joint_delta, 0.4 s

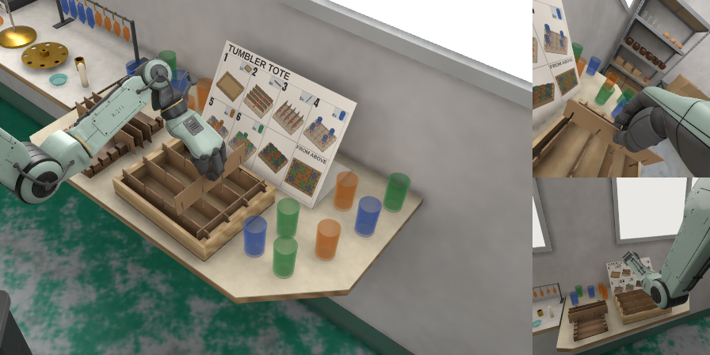R joints 44 19 85 -43 -101 85, 362 -471 152, -3 -9 -100, -74 -67 8, 0, tips 19 47 149, 31 64 150, 8 65 150, -13 51 68. Torso joints 802. Base. Camera -646 -470 1160, 69 -9 -72, -10 -99 3

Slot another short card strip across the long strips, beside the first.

R503497479512521524500t501511496i498494498m500495498r500500500 B500500500
